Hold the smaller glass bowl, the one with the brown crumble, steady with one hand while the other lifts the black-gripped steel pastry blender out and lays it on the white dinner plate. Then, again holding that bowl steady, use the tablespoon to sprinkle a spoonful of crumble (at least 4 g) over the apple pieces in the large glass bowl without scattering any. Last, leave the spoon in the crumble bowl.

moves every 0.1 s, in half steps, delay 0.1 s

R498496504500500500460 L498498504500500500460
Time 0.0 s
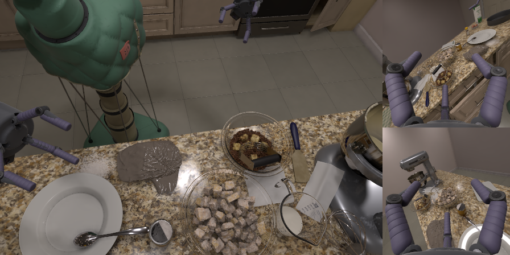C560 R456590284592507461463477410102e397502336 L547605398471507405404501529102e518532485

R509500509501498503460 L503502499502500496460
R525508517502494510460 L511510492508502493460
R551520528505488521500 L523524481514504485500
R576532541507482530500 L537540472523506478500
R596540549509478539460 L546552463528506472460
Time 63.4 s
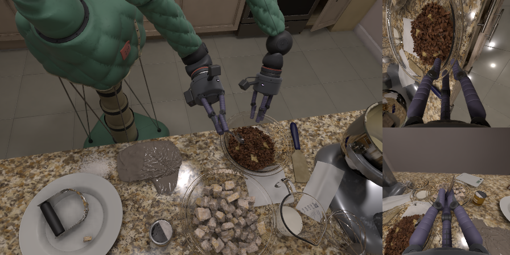C560 R530621319527510404420448472006e462545366 L573662357491582443424531557025e523563439

hold
hold
hold
hold
hold
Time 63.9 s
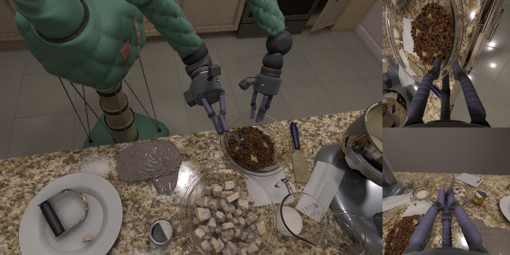C560 R530621319527510404420447472006e462545366 L573662357491582443424531557025e523563439

hold
hold
hold
hold
hold
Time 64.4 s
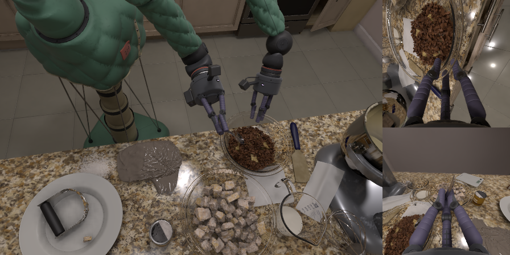C560 R530621319527510404420447472006e462545366 L573662357491582443424531557025e523563439

hold
hold
hold
hold
hold
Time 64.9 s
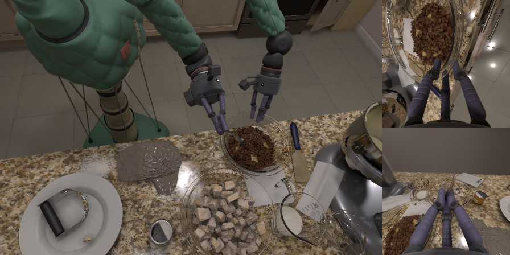C560 R530621319527510404420447472006e462545366 L573662357491582443424531557025e523563439

hold
hold
hold
hold
hold
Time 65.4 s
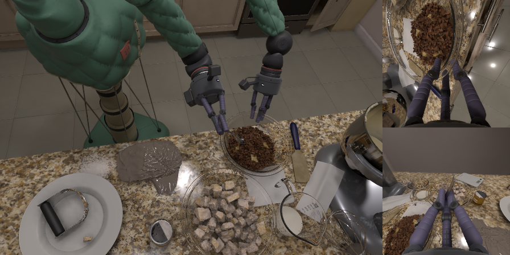C560 R530621319527510404420447472006e462545366 L573662357491582443424531557025e523563439

hold
hold
hold
hold
hold
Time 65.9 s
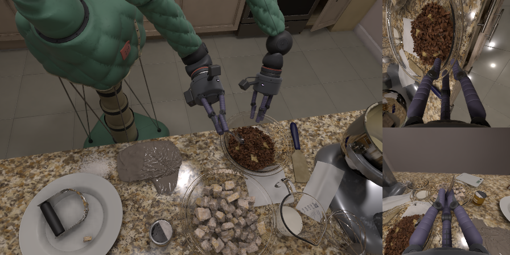C560 R530621319527510404420447472006e462545366 L573662357491582443424531557025e523563439

hold
hold
hold
hold
hold
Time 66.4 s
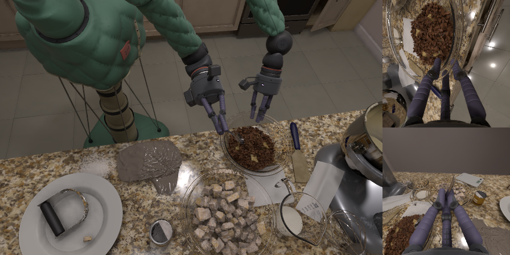C560 R530621319527510404420447472006e462545366 L573662357491582443424531557025e523563439

hold
hold
hold
hold
hold
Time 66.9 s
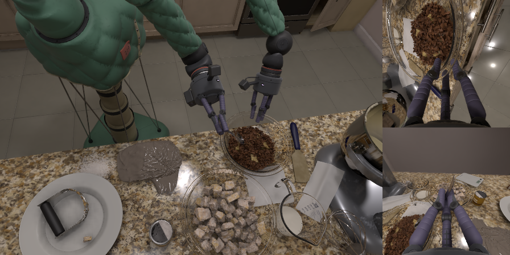C560 R530621319527510404420447472006e462545366 L573662357491582443424531557025e523563439

hold
hold
hold
hold
hold
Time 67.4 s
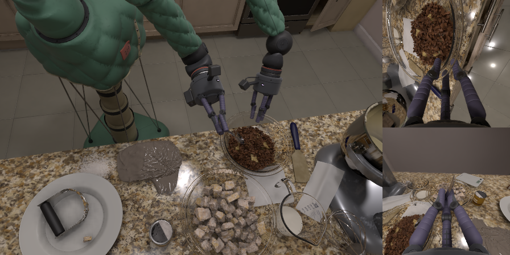C560 R530621319527510404420447472006e462545366 L573662357491582443424531557025e523563439

hold
hold
hold
hold
hold
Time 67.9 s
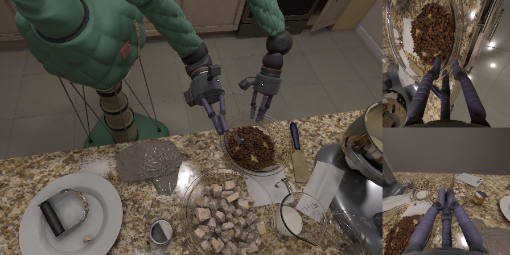C560 R530621319527510404420447472006e462545366 L573662357491582443424531557025e523563439

hold
hold
hold
hold
hold
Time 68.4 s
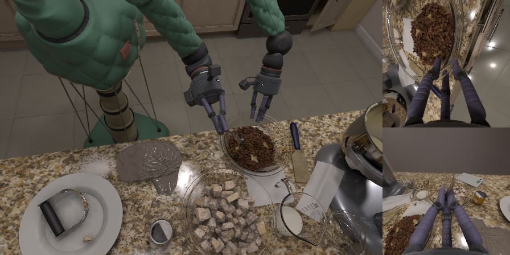C560 R530621319527510404420447472006e462545366 L573662357491582443424531557025e523563439

hold
hold
hold
hold
hold
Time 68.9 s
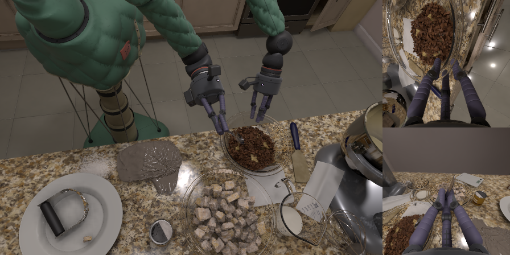C560 R530621319527510404420447472006e462545366 L573662357491582443424531557025e523563439

hold
hold
hold
hold
hold
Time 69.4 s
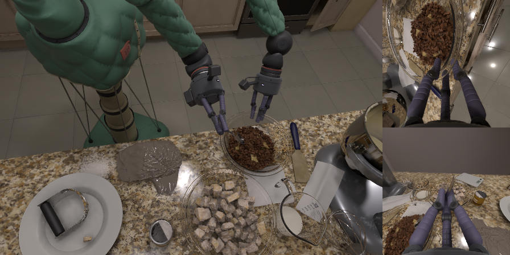C560 R530621319527510404420447472006e462545366 L573662357491582443424531557025e523563439

hold
hold
hold
hold
hold
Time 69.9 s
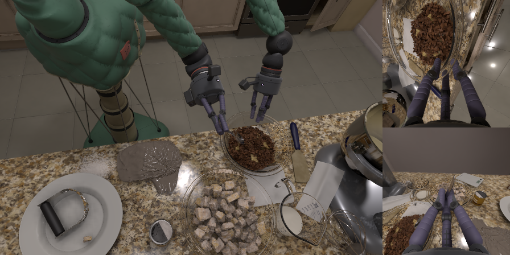C560 R530621319527510404420447472006e462545366 L573662357491582443424531557025e523563439

hold
hold
hold
hold
hold
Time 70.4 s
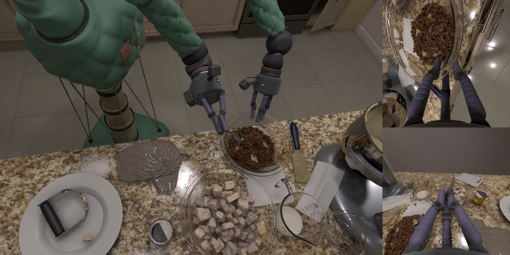C560 R530621319527510404420447472006e462545366 L573662357491582443424531557025e523563439

hold
hold
hold
hold
hold
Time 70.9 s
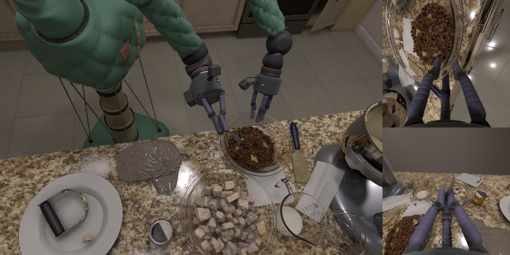C560 R530621319527510404420447472006e462545366 L573662357491582443424531557025e523563439

hold
hold
hold
hold
hold
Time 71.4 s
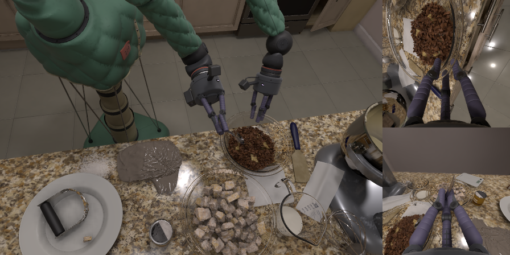C560 R530621319527510404420447472006e462545366 L573662357491582443424531557025e523563439

hold
hold
hold
hold
hold
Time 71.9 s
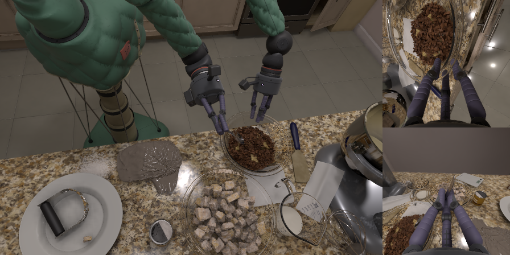C560 R530621319527510404420447472006e462545366 L573662357491582443424531557025e523563439

hold
hold
hold
hold
hold
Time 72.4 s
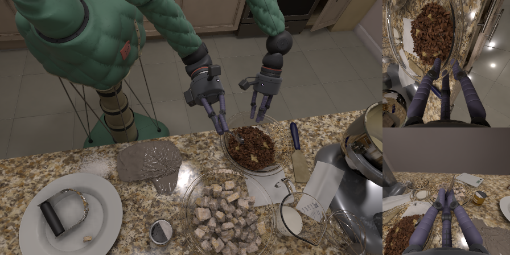C560 R530621319527510404420447472006e462545366 L573662357491582443424531557025e523563439

hold
hold
hold
hold
hold
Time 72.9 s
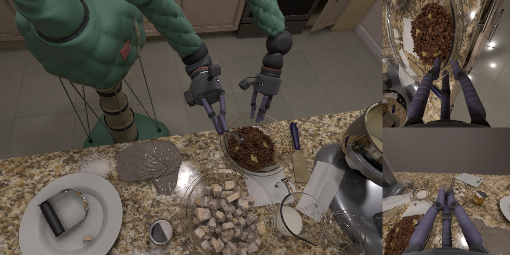C560 R530621319527510404420447472006e462545366 L573662357491582443424531557025e523563439

hold
hold
hold
hold
hold
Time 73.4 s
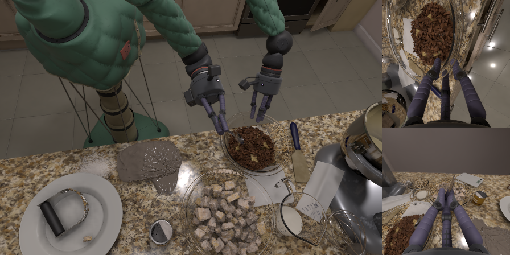C560 R530621319527510404420447472006e462545366 L573662357491582443424531557025e523563439

hold
hold
hold
hold
hold
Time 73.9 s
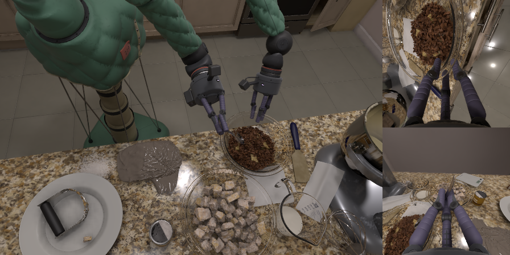C560 R530621319527510404420447472006e462545366 L573662357491582443424531557025e523563439

hold
hold
hold
hold
hold
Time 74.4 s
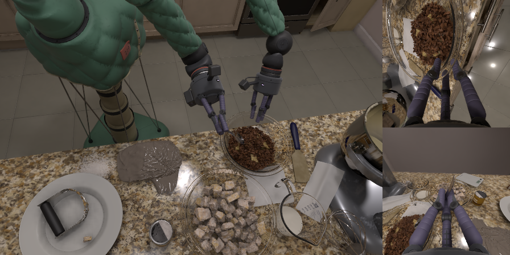C560 R530621319527510404420447472006e462545366 L573662357491582443424531557025e523563439

hold
hold
hold
hold
hold
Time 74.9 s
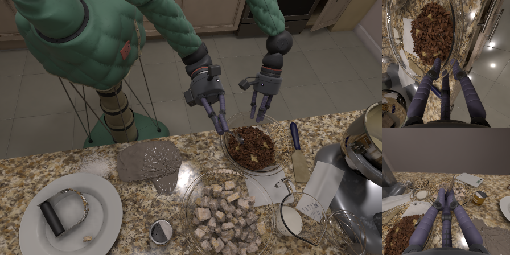C560 R530621319527510404420447472006e462545366 L573662357491582443424531557025e523563439

hold
hold
hold
hold
hold
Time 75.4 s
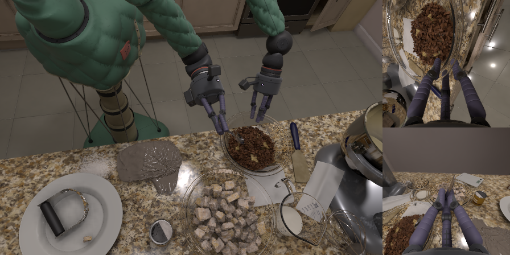C560 R530621319527510404420447472006e462545366 L573662357491582443424531557025e523563439

hold
hold
hold
hold
hold
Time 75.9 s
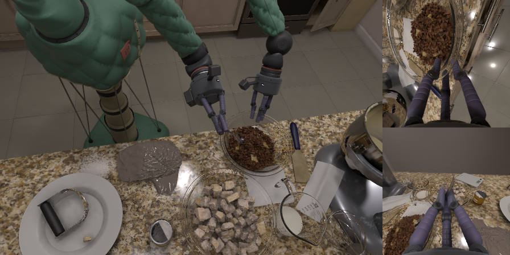C560 R530621319527510404420447472006e462545366 L573662357491582443424531557025e523563439

hold
hold
hold
hold
hold
